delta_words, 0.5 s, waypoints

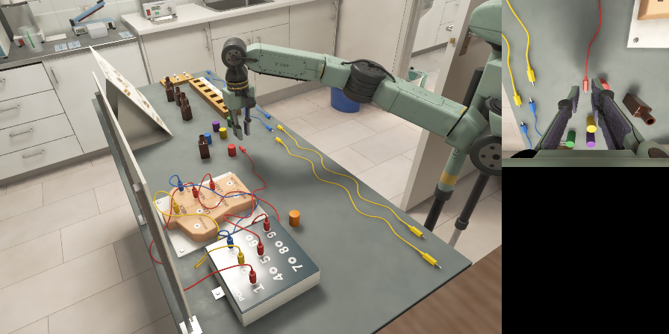R -62 527 887, 1 100 0, -87 0 -49, 20. Base. Camera 611, -4 60 80, 100 7 0

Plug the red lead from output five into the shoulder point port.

R right 2 down 66 away 1 ccw 1 tipleft 1 B500500500
